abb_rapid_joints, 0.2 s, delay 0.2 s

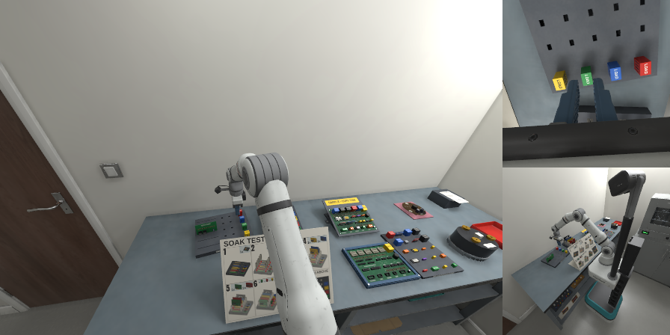R joints -10 42 85 0 53 -81, 667 110 164, 1 0 -100, 100 3 1, 16. Torso joints 583. Base. Camera 14 136 791, 86 -13 -49, -15 -99 0
MoveAbsJ [-10.3,41.8,84.6,-0.2,53.3,-81.4], vmax, fine, tool0;
g_MoveTo 16.4;
Set_torso [583.4];
Set_base [0.0,0.0,0.0];

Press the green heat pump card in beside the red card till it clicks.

MoveAbsJ [-18.9,46.1,77.9,0.2,55.6,-76.9], vmax, fine, tool0;
